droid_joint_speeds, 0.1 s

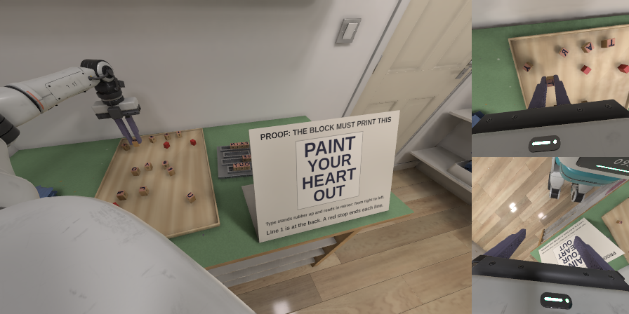R joints 155 31 -114 94 -36 101 -123, 343 -146 377, 0 0 -100, 0 100 0, 128. L joints 112 88 -110 65 -90 91 28, 352 685 68, 1 0 -100, 77 -64 0, 19. Torso joints 289. Base. Head 34 43. Camera 139 46 464, 61 41 -68, 56 -83 0

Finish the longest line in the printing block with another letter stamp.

[0.00, 0.00, 0.00, 0.00, 0.00, 0.00, 0.00, 0.00, 0.03, -0.13, 0.12, 0.23, -0.01, 0.16, 0.80, 1.00, 0.000, 0.000, 0.000, 0.00, 0.00, 0.00]
